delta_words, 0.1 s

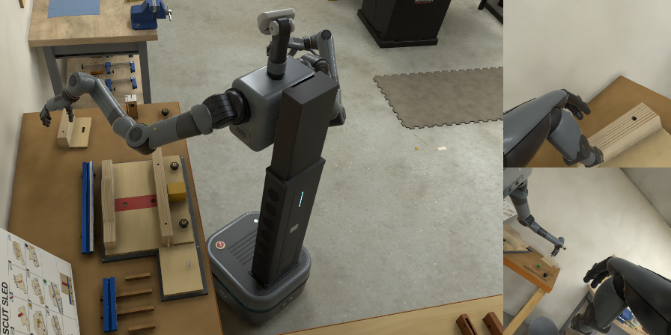R 207 1245 1872, -67 74 -8, -74 -67 -10, 62, tips 17 7 124, 27 86 125, 6 86 125, -13 40 67. L -652 1348 1493, -4 100 0, 99 4 15, 66, tips 16 -6 124, 27 -88 125, 6 -88 125, -16 -88 121. Base. Camera 1454, 6 72 69, 100 -8 0

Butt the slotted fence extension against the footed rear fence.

R right 0 close 1t500500500i500500500m500500500r500500499 L right 3 down 23 away 17 cw 2 close 1t500499500i500500500m500500500r500500500 B500500500
